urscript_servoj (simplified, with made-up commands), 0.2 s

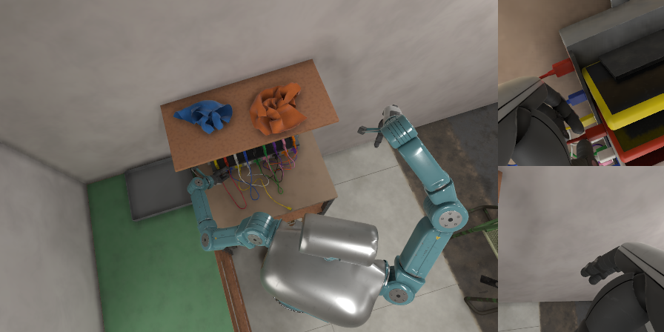R joints 136 6 -80 61 -90 102 -125, 473 -23 654, 0 0 -100, 100 0 0, 96, tips 15 -12 123, 21 106 124, 4 106 125. L joints -24 35 42 78 95 -73 99, 312 539 92, 87 -49 -4, 8 5 100, 3, tips 17 -34 106, 18 -60 107, 6 -43 70. Torso joints 406. Base. Camera -89 114 1653, 27 21 -94, 39 -92 -9
right: servoj([2.3766, 0.1099, -1.3958, 1.0681, -1.5710, 1.7831, -2.1764])
right: rq_move(0)
right: set_thumb([0.015, -0.012, 0.123])
right: set_index([0.021, 0.106, 0.124])
right: set_middle([0.004, 0.106, 0.125])
left: servoj([-0.4171, 0.6100, 0.7402, 1.3652, 1.6617, -1.2674, 1.7339])
left: rq_move(248)
left: set_thumb([0.017, -0.034, 0.106])
left: set_index([0.018, -0.060, 0.107])
left: set_middle([0.006, -0.043, 0.070])
set_torso([0.406])
set_base([0.000, 0.000, 0.0000])

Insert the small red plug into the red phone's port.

right: servoj([2.3769, 0.1106, -1.3956, 1.0693, -1.5709, 1.7834, -2.1758])
left: servoj([-0.4614, 0.6089, 0.7767, 1.3792, 1.6681, -1.2852, 1.6998])
left: rq_move(230)
left: set_thumb([0.018, -0.029, 0.107])
left: set_index([0.017, -0.063, 0.107])
left: set_middle([0.006, -0.044, 0.074])
set_base([0.000, 0.000, 0.0002])
